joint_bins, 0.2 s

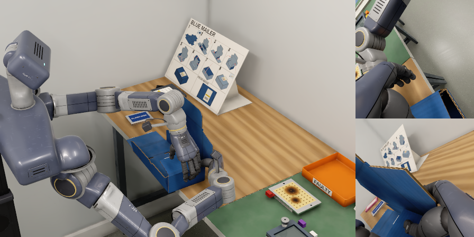R joints 49 58 -77 66 134 -55 -3, 571 -99 89, -27 93 -24, 96 28 0, 27, tips 18 32 124, 21 79 125, 4 69 125, -13 82 121, -27 70 109. L joints -8 83 -66 63 76 -87 -25, 478 -132 103, 9 30 -95, 0 95 30, 85, tips 15 3 124, 21 -97 126, 4 -97 125, -13 -97 122, -28 -98 106. Torso joints 517. Base. Camera -308 -1372 1221, 45 72 -53, 85 -53 0

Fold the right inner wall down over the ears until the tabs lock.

128 128 128 128 128 128 128 74 128 128 128 128 128 128 128 128 128 128 128 128 128 128 128 125 127 122 129 124 125 130 212 128 124 127 128 130 128 128 131 129 128 131 128 128 128 128 128 128 128 128
